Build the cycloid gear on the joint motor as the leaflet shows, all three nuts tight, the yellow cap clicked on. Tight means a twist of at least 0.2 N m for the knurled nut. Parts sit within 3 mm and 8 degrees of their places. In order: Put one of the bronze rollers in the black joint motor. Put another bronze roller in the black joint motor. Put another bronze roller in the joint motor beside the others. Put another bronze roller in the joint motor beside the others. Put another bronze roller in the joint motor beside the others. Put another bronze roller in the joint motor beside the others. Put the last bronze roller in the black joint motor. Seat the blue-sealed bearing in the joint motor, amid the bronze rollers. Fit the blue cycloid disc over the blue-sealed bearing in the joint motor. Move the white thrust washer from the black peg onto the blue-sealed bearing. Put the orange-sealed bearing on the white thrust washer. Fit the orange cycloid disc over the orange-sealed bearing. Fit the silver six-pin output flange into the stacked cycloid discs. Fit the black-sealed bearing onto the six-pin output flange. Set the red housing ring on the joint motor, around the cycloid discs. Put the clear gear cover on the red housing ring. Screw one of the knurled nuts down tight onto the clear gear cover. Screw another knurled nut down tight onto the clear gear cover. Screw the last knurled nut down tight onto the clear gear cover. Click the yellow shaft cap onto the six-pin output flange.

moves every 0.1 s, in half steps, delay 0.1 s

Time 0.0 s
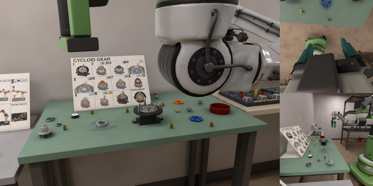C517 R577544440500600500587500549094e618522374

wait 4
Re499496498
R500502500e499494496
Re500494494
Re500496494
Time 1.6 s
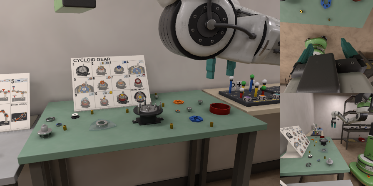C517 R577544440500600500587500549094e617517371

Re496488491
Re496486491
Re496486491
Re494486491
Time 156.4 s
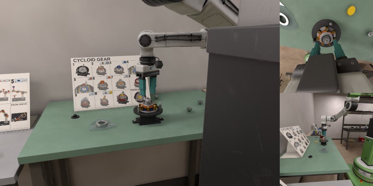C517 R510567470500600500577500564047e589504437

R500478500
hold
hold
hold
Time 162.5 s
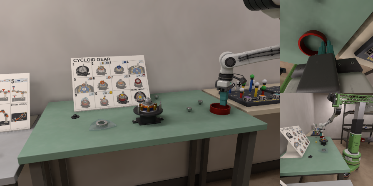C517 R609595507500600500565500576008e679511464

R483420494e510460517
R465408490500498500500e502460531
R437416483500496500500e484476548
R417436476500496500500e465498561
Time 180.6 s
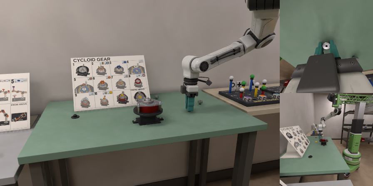C517 R563598498500600499491501600025e643508503

R483426487500486500500
R470422476500476500500
R457436465500468500500
R451458459500462500500
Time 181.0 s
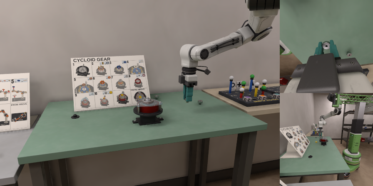C517 R559583494500600500479500598025e641500507

R449470458500460500500
R447472459500460500500
R447472459500460500500
R450472460500460500500e423476523
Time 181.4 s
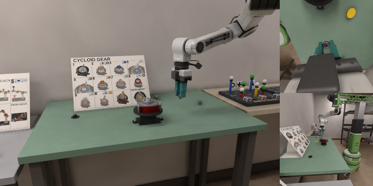C517 R548576486500600500452500588025e628497514

R450472460500460500500
R449472458500460500500
R447472459498460501500
R449472458498460501500
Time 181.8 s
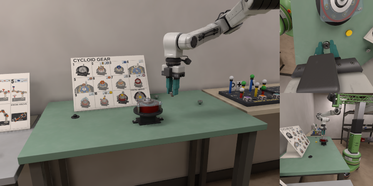C517 R537571477500600500428500570025e612492518

R450472460500460500500
R452476463500464500500
R460492470500470500500
R473510476500478500500
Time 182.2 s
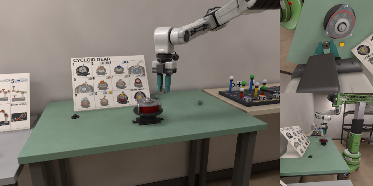C517 R526565469500600500412500548025e596489519

R485524486500488500500
R494530494
R499522498
R500508500
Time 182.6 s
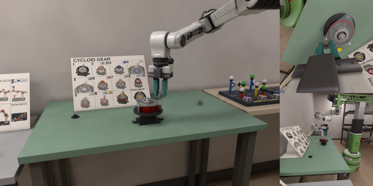C517 R524571466500600500409501541025e590491517

R500500500501498502500
hold
R500498500500500500500
R500498500
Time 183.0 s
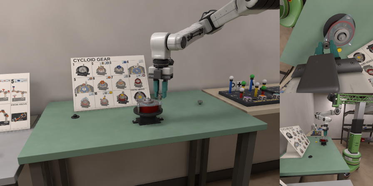C517 R524571466500600500408500540025e590492517

hold
hold
R500504500
R500508500
R500508500
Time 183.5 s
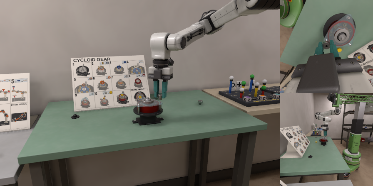C517 R524572466500600500408500540025e590492517

R500508500
R500510500
R500508500
R500504500
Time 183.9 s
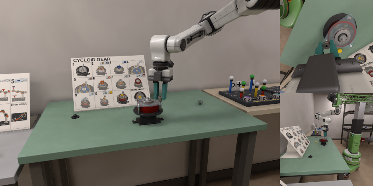C517 R524574466500600500408500540025e590494517

R500502500
hold
hold
R500500500500542500500e508514498
R500500500500582500500
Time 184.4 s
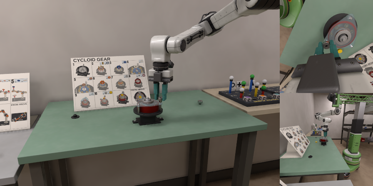C517 R524574466500600500408500540025e590494517

R498500501500600500500
R498500501500602500500
R498500501500604500500e521554484
R498500501500604500500
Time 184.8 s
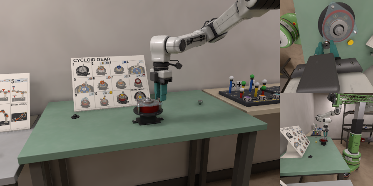C517 R524574466500600500452500588025e594504514

R498500501500602500500
R498500501500602500500
R498500501500602500500e517554472
R498500501501602502500
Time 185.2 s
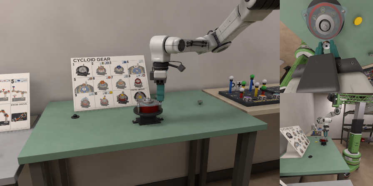C517 R524574466500600499525500597025e598516510

R498500501501602502500e509534479
R498500501500604500500e502514492
R499500503500604500500e500500500
R499500503500602500500e500498500
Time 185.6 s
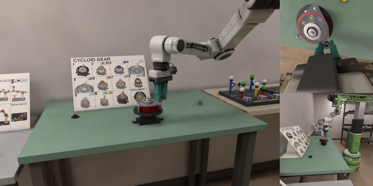C517 R524574466500600499584500554024e600523506

R499500503502602499500e502506495
R499498503502596499500
R499498503502562499500
hold
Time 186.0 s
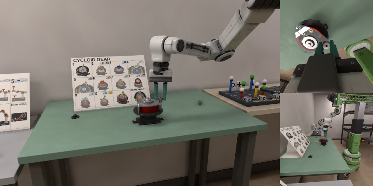C517 R524574466500600499599500485025e600525504

hold
R499498503500500500500
R500500500
hold
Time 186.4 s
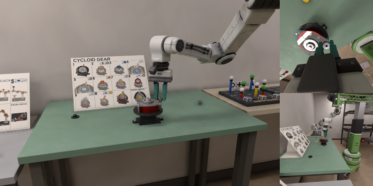C517 R524574466500600499597500474024e601527502

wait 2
R500498500500500500510
R499500503500494500508
R499500503501454502500
R500500500500412500500e487448535
R501498497500390500500
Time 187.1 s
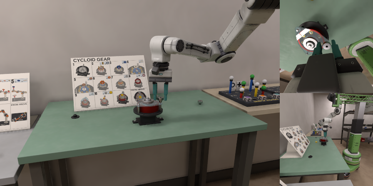C517 R524574467500600500600500495032e601526503

R500498500500386500500e482432538
R500498500500386500500
R500500500500386500500
R502500499498386501500e480434525
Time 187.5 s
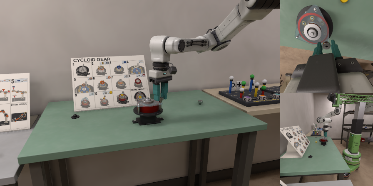C517 R523574466500600500571500570032e597512511

R502498499498386501500
R500498500500386500500
R500498500500386500500
R500500500500386500500e475442512
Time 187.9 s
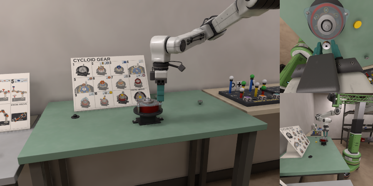C517 R524574466500600500496500600032e592499516

R500498500500386500500
R500500500500386500500e473436509
R500500500500384500500
R500498500500384500500
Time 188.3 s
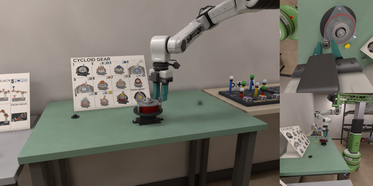C517 R524574466500600500423500564032e586487518

R500498500500386500500
R500498500500386500500e468444495
R500500500500386500500
R500500500500386500500
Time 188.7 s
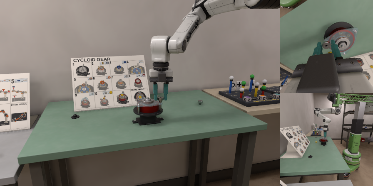C517 R523574466500600500401500486032e580475517

R500500500498386501500e468448488
R500498500498386501500
R502498499500394500467
R500498500500430500500
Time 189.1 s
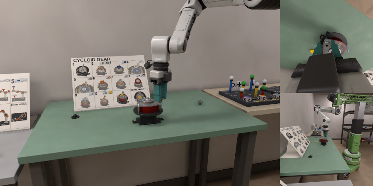C517 R524574466500600500443499418032e573465515

R500500500500480500500e506510503
R500500500500540500500e531546515
R502500499500588500500
R501500502500612500500
